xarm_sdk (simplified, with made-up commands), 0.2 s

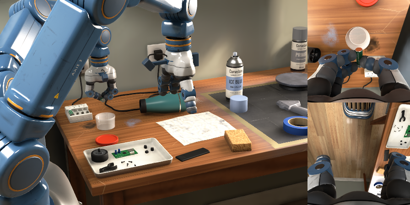R 447 19 295, 0 0 -100, 0 100 0, 115, tips 0 -72 116, 15 70 117, -15 70 117. L 398 613 109, 0 0 -100, -100 -2 0, 4, tips 0 13 106, 15 -13 109, -15 -13 110. Camera 5 -1050 712, 31 88 -35, 94 -34 -3
right.set_servo_cartesian([447.0, 19.5, 295.1, -180.0, 0.0, -180.0])
right.set_gripper_position(850)
right.move_thumb(0.0, -71.6, 115.8)
right.move_index(15.3, 70.4, 117.4)
right.move_middle(-15.3, 70.4, 117.4)
left.set_servo_cartesian([397.8, 613.4, 109.1, 179.7, 0.2, -89.0])
left.set_gripper_position(27)
left.move_thumb(0.0, 13.2, 106.5)
left.move_index(14.6, -13.2, 109.4)
left.move_middle(-15.4, -12.8, 110.2)

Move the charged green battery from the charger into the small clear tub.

right.set_servo_cartesian([446.9, 19.5, 295.2, -180.0, 0.0, -180.0])
left.set_servo_cartesian([397.0, 605.8, 98.7, 179.8, 0.2, -89.0])
left.set_gripper_position(0)
left.move_thumb(0.0, -0.9, 93.1)
left.move_index(14.1, 1.1, 96.8)
left.move_middle(-14.4, 0.0, 99.9)
